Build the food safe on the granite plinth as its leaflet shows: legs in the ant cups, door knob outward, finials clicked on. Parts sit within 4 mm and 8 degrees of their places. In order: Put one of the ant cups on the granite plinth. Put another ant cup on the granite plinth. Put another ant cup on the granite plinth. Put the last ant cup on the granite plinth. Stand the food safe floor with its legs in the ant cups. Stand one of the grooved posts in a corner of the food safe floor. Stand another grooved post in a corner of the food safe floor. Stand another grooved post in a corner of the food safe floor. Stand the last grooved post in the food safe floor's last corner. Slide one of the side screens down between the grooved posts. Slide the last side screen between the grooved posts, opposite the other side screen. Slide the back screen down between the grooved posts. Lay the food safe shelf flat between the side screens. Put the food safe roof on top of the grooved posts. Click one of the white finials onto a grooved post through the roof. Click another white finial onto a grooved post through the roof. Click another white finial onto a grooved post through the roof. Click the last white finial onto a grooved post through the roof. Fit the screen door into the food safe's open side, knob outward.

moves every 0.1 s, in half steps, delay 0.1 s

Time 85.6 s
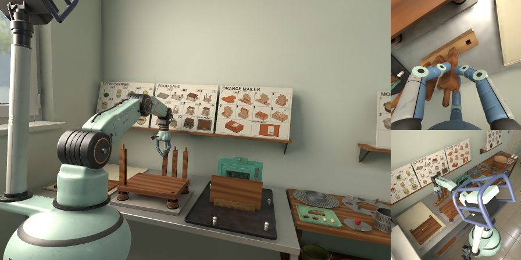C509 R453590601500600500464500593014t500480646i503502644m482513646e435514517

R500492500
R500478500
R500470500
R500466500
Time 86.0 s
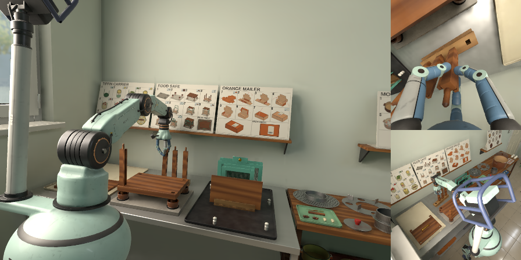C509 R453587601500600500464500593014t500481646i503502644m482512646e435513517

R502464492500496500500t500513494i488494492m515487491
R505462474500488500500t500515493i486493490m517485489
R510458450500476500500t500517492i485492489m519484488
R516452423500462500500i486492490
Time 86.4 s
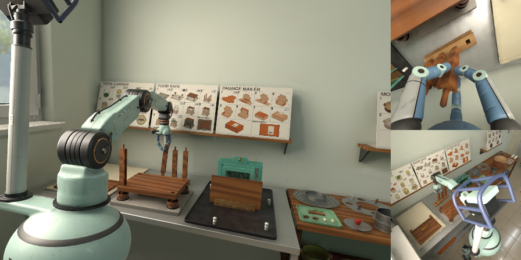C509 R454579597500600500458500591013t500481646i502502644m482512646e435502512

R520450403500454500500
R523452395498450500500
R525456391498448500500
R525466393498450500500
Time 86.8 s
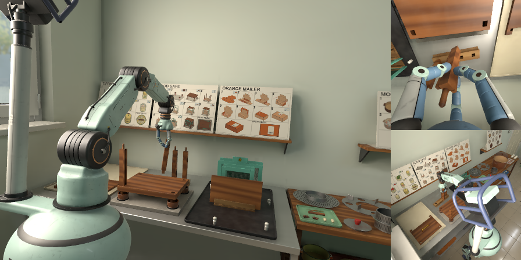C509 R459569576500600501429499570013t500481646i502501644m482512646e435480494

R529472389498448500500
R531480389498448500500i487493492m519483488
R531486387498448500500
R531488387498450500500
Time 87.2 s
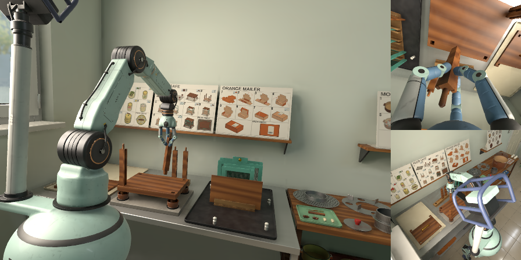C509 R465564551500600501407499537013t500481646i502501644m482512646e434466476

R531488389496450500500
R533488387496448500500
R533490391498450500500
R533490393498452500500
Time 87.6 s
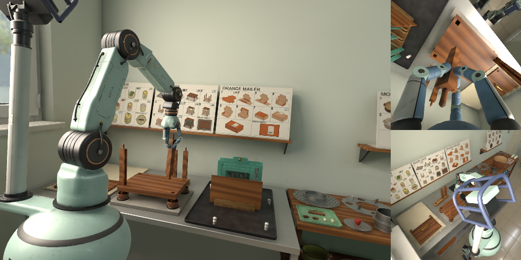C509 R472561526499600500400499499013t500481646i502501644m481511646e430459460

R526496411498460500500
R519508437498472500500i489494492m519483487
R511518468498484500500
R505526488
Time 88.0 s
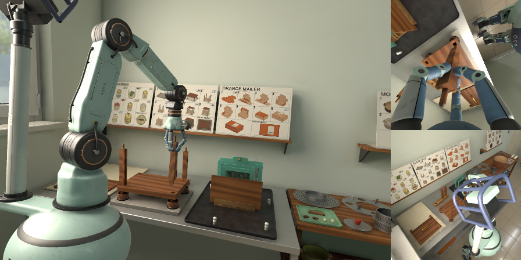C509 R477562509499600500404499473013t500481646i502501644m481511646e428457453

R500524498
hold
R500500500500500498500
hold
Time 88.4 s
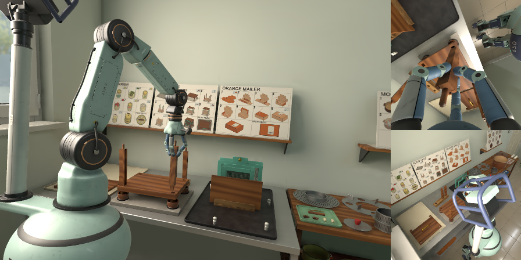C509 R477566509499600500404499471013t500481646i501501644m481511646e429457454

hold
hold
R502502492508502498500t500518491i490494493m519482486
R505506484516504495500
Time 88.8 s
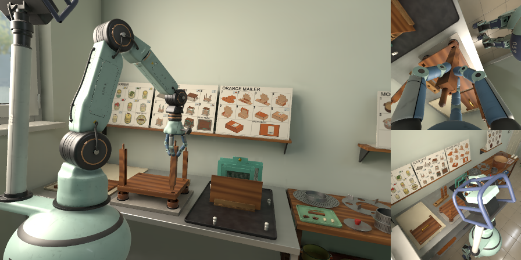C509 R478566509500600500404500471013t500481646i501501644m481511646e429457453

R503508486514504497500
R500510494506502498500
hold
hold
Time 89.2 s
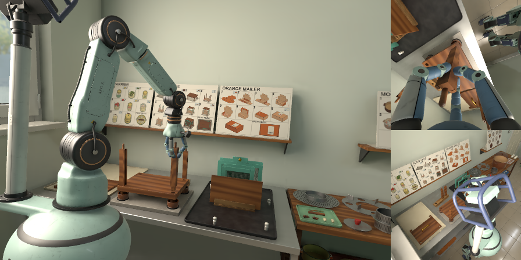C509 R478568506502600508404505474013t500481646i502501644m481511646e427456451

hold
Ri491495494
hold
R500500500
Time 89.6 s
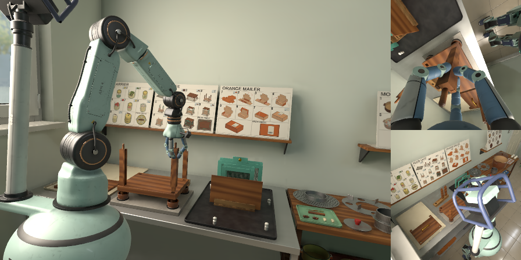C509 R478568507503600508404505474013t500481646i502501644m481511646e427456451

R500500500502500500500
hold
R498502500502498500500
R498506500
R500510500
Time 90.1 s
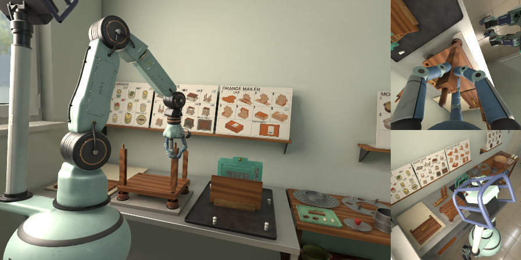C509 R478568507502599510404505473013t500481646i502501644m481511646e427456451

R500512500
R500510500
R500510500
R500510500
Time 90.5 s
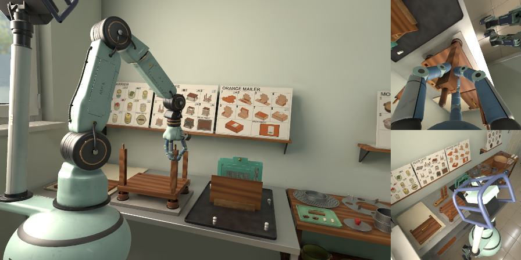C509 R478571507502599510404505473013t500481646i502501644m481511646e428456452

R500512500
R500512500
R500510500
R500510500
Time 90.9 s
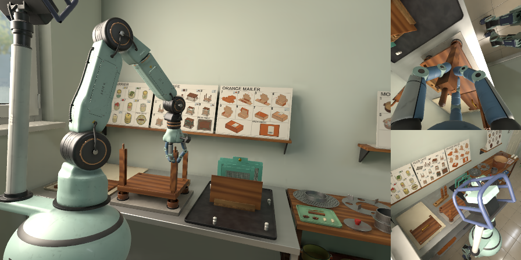C509 R478573507502600510404505473013t500481646i502501644m481511646e429457453

R500510500
R500510500
R498510498
R498508498i492495495m519481486
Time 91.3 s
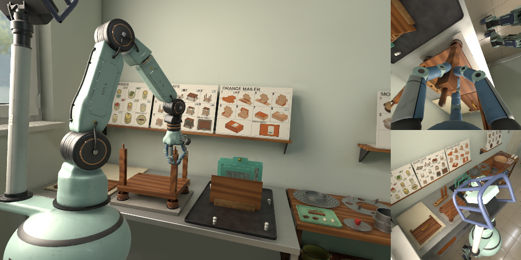C509 R478576507502599510404505473013t500481646i502501644m481511646e430457454

R500504500
R500500500
R500500500
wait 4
Rm520483486
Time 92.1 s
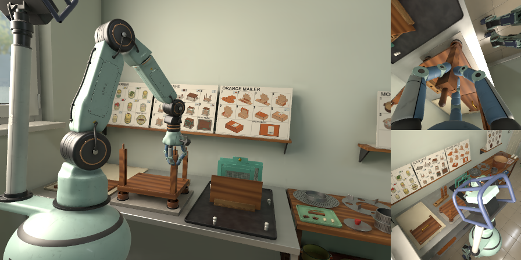C509 R478576507502599510404505473013t500481646i502501645m481511646e430457454

Rt500509496i496498498m510491495
Rt500499500i501500500m500500501
Rt500497500i502501500m498501500
Rt500496500i504502500m496502500
Rt500489500i518510501m490505500
Rt500484500i525515502m485508500
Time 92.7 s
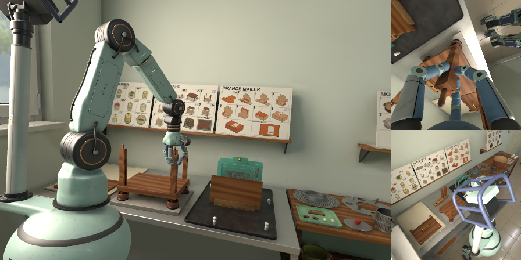C509 R478576507502599510404505473024t500475646i507504645m477514646e430457454

Rt500490500m489506500
Rt500497500i514508501m497502500
Rm503498500
hold
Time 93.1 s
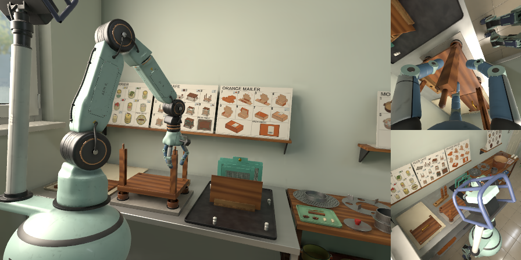C509 R478576507502599510404505473053t500465646i528516647m468518646e430457454

hold
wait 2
Rt500499500i501501500m499501500
R500484500
R500458500
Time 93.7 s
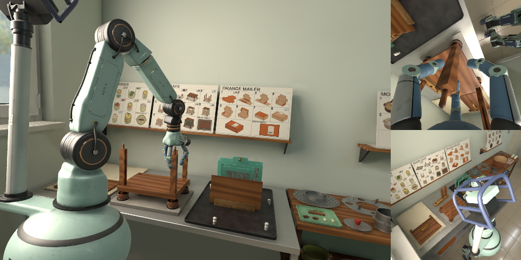C509 R478576507502599510404505473053t500465646i529517647m470517646e430457453

R500434502
R500420504t500501500i499499500m501499500
R489434526498494498500t500502499i497498499m503498499
R473464561496488494500t500508498i489494497m510494497
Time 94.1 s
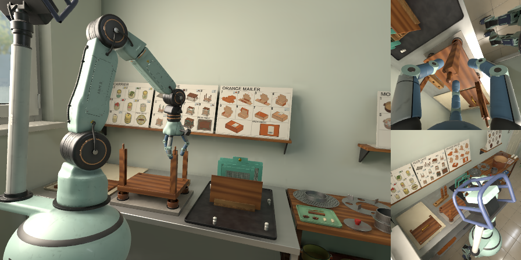C509 R478561508503599510404506473053t500465646i530517647m470517646e424455447

R462494590494484492500t500503499i496497499m504498499
R455512604492480490500t500509498i489494496m510494497
R453518610492478490500t500501500i498499500m501499500
R453518610494478490500t500507498i491495497m509495497
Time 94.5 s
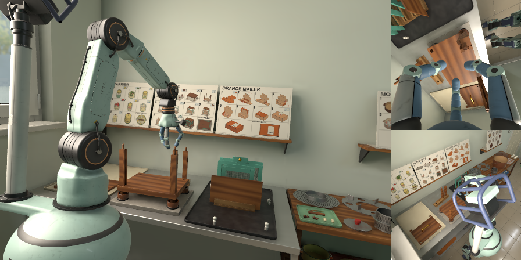C509 R469559527509599505409511460035t500472645i521512644m478513644e427458459

R459518612494478490500t500496502i507504503m494503503
R469518617494478490500
R481520617492480490500
R493518618492480490500
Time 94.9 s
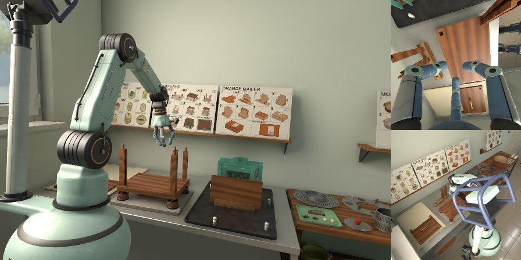C509 R461563552517599501418515445041t500470646i524514646m475514646e428467479

R499516618492478490500m499501500
R503516618492478492500
R505518618492480492500
R506518620492480490500
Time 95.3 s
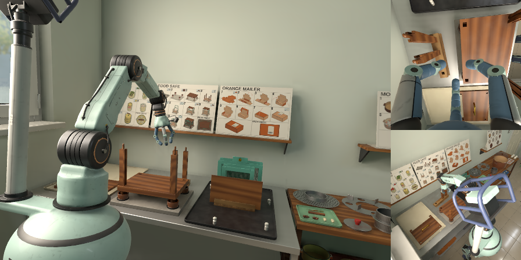C509 R461566578524597497429515431045t500469646i526515647m473515647e429485501

R507526602492482492500
R510538579494486494500
R516540545498490496500
R515536519
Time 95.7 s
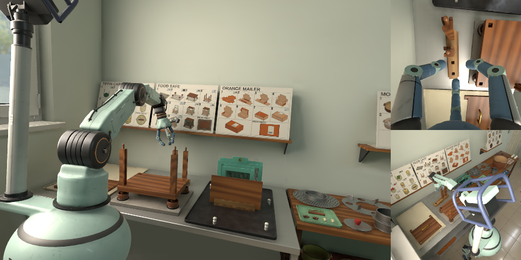C509 R462572598529595495438515423045t500469646i526515647m473515647e430509516

R510526504500498498500
hold
hold
hold
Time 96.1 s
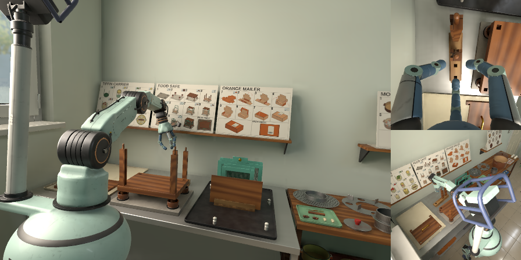C509 R464577599530595495440515422045t500469646i526515647m473515647e431512517

R502504500
R508522498502502500500
R514544497
R516550497502502500500
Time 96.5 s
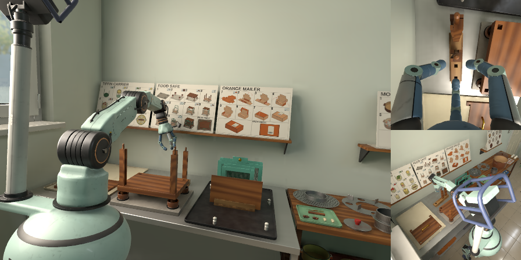C509 R465580599530595495439516422045t500469646i526515647m473515647e431512517

R516546497
R512540497
R510534498t500505500i496497500m504498500
R506520500
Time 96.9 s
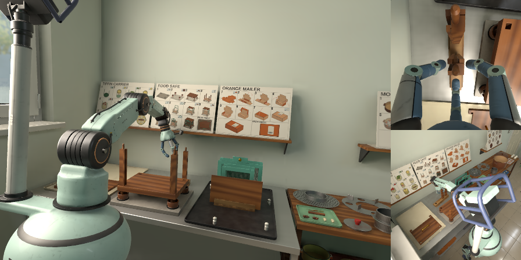C509 R468590599530595496438516423045t500470646i526515647m473515647e433515518

R502506500i496497500m504498500
Rt500505500i495498500m504497500
Ri495498500m504497500
Rt500504500i495498500m504497500
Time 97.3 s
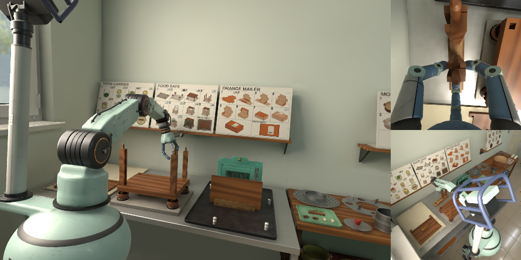C509 R469592599530595496438516423033t500476646i521512647m478512647e433515518

Rt500505500i496497500m505498500
Rt500499500i500499500m505498500
Rt500499500m505498500
Rm504497500
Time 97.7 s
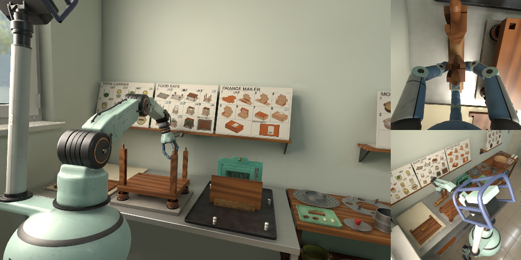C509 R469592599530595496439516423027t500477647i520512647m483510647e433515518

Ri500500499m504497500
Rm505497500
Rm505497500
Rm505497500
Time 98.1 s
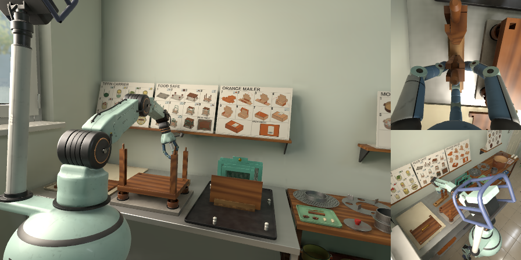C509 R469592599530595496439516423024t500477647i520512647m488507647e433515518

Rm505497500
Rm505497500
Rt500501500m502499499
Rt500507498i493496497m507496495
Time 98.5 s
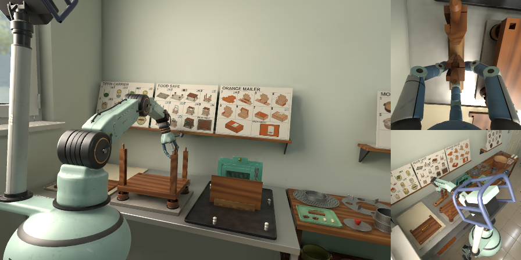C509 R469592599530595496438516423020t500477647i520512647m493504647e433515518

Rt500511496i488493495m510494493
Rt500513494i484490492m513492490
Rm512493492
hold
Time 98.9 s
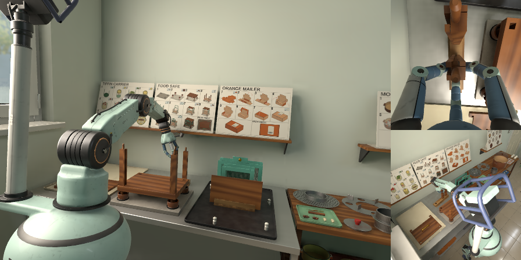C509 R469592599530595496438516423015t500479646i518512646m496502645e433515518

Rt500512495i486489492
hold
Rt500512494i485488491
R500498500t500513494i485487491m511494493
R500486500
R500472500i484486490m512494492
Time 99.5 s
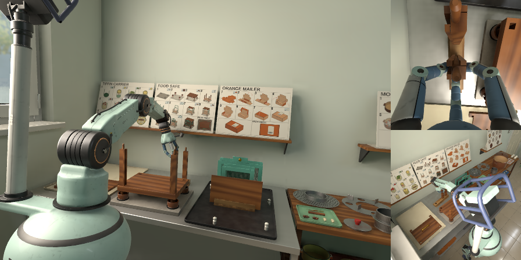C509 R469591599530595496439516423014t500480646i517512646m497502644e433514518

R500466500t500514493
R498466500500502500500t500515493i483485489m513494492
R486466491502514502500t500516492i481484488m514493491
R473464483504530504500
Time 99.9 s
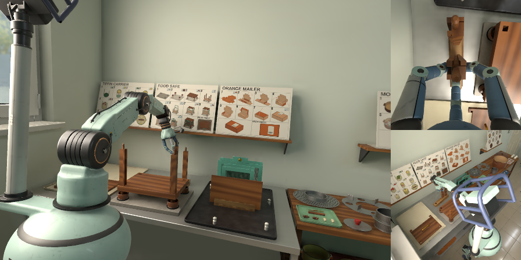C509 R467583598530595495435516426014t500480646i518511646m497502644e433511517

R457466474506550506500m513493491
R443466467506564508500
R438468463504570510500
R440470463502572508500
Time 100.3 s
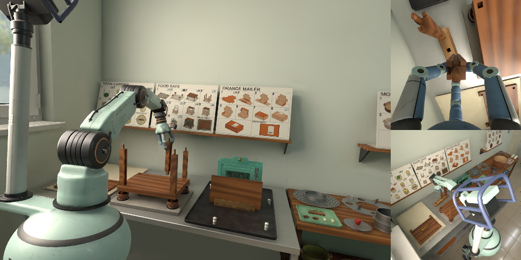C509 R456576591520597488409514462013t500480646i518511646m497501644e430503513

R440470463500570506500
R440470463498570506500i482483487m512494491
R440468463496572504500
R440468463492572502500
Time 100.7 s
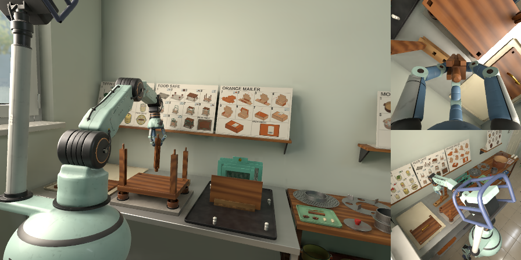C509 R442569582508598480402511514013t500480646i518511646m498501644e426496510

R438468463490572502500m511495493
R440472463490570500500
R449484470490558500500
R461498476490544500500
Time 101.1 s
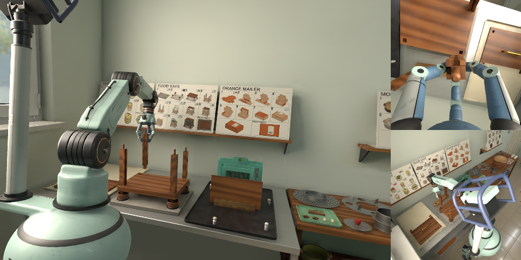C509 R429564575497596473421514559013t500480646i518511646m497501644e424491507

R481516487494524500500
R494526496
R500520500498502502500
Rt501517492i481482487
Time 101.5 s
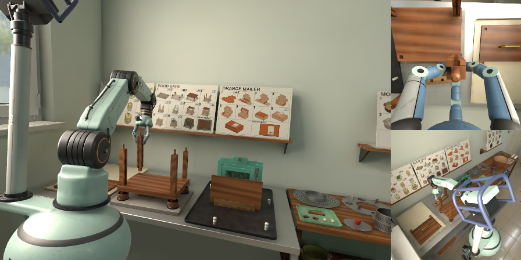C509 R427568573494595470428516567013t500480646i518511646m497501644e423491507

R500500500500500500500m510495494
hold
hold
hold
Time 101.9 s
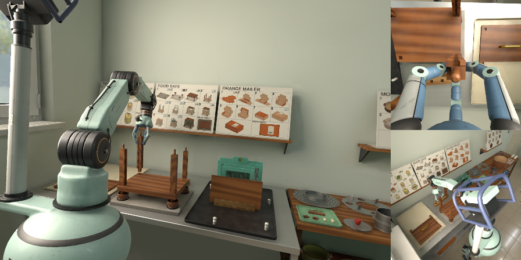C509 R427568573494595470428516567013t500480646i518511646m497502645e423491507

R504506506500502502500
R506512508500504502500
R504510506t501517491i482482486m509496494
hold
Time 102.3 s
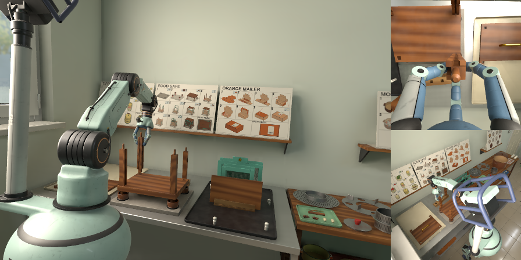C509 R427569574492595470429515568013t500480646i518511646m497502645e424493508

hold
hold
R498500502502498498500t501517491m508497495
R498502502504498498500
R498506500
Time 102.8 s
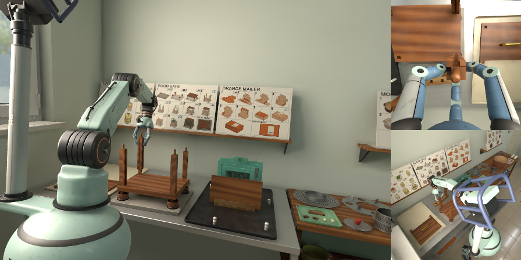C509 R427570574493596471428515568014t500480646i518511645m497502644e424493508

R500508500
R500510500
R500510500
R500512500
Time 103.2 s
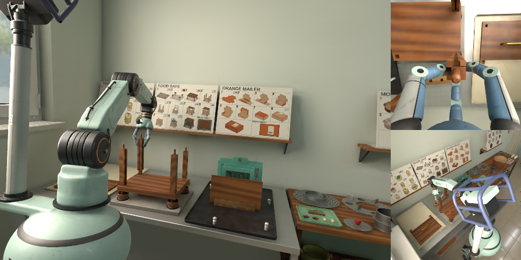C509 R427572574493596472428515568014t500480645i518511645m497502644e424493508

R500512500
R500512500
R500510500t501517491i482481486m507497496
R500510500
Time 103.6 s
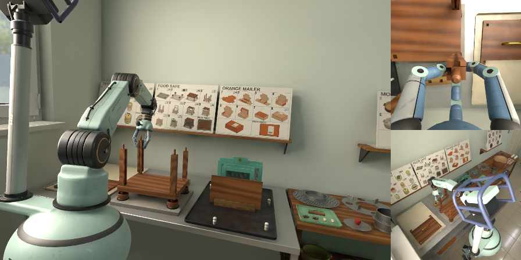C509 R427574574493596472428515568014t500480645i518511645m497502644e424494508

R500510500
R500512500
R500512500
R500510500
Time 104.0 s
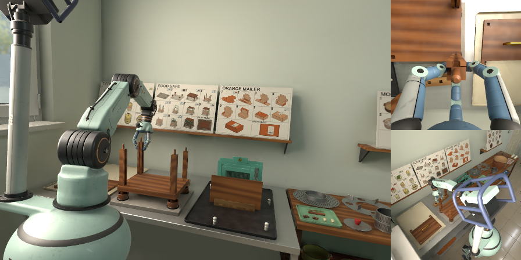C509 R427577574493596472428515568014t500480645i518511645m497502644e424494509

R500506500
R500500500
hold
hold
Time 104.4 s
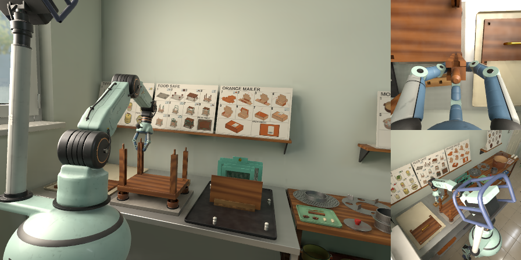C509 R427577574493596472428515568014t500480645i518511645m497502644e424494509

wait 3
Rt501515493i483484488m506497497
Rt500506497i493493496m502499499
Rt500499500i501500500m499500500
Rt500497500i502501500m498501500
Rt500496500i504502500m496503500
Rt500485500i513507500m477514501
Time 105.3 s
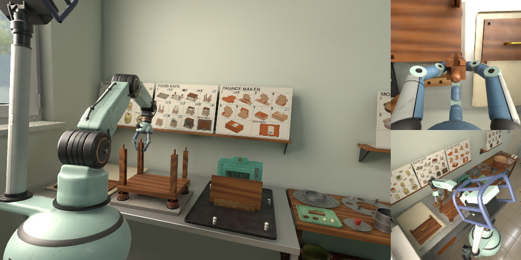C509 R427577574493596472428515568019t500476646i521512646m495503644e424494509

Rt500485501i514508501m476514502
Rt500492501i508504501
Rt500500501i501500501
Rm496502500
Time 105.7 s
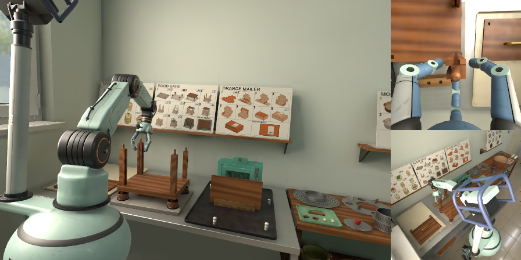C509 R427577574493596472428515568053t500465647i532518647m473516646e424494509

Ri498499500m498501500
hold
hold
hold
